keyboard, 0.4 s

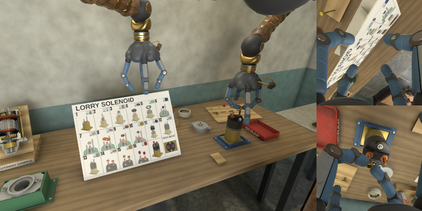R 377 389 757, 1 100 0, -98 1 20, 11, tips 0 -14 163, 121 0 174, 0 16 163, -121 0 175. L -63 250 713, 0 100 0, 99 0 16, 83, tips 0 51 179, 52 0 179, 0 -51 178, -52 0 179. Base. Camera 569, -1 43 90, 100 3 0

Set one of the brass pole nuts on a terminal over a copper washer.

R> f9 x11
